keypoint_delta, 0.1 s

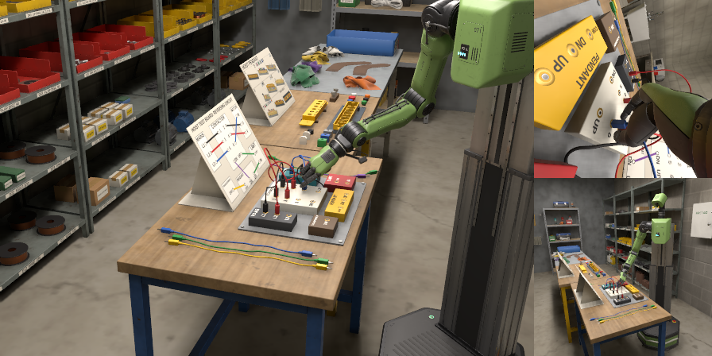R 139 815 1855, -56 77 30, -51 -4 -86, 13, tips 14 28 124, 15 68 125, 6 43 68, -10 39 63. Base. Camera 1676, 0 40 92, 100 -1 0

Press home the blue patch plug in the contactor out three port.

R501500499497500496502500504t500500500i500499500m500500505r500500502 B500500500
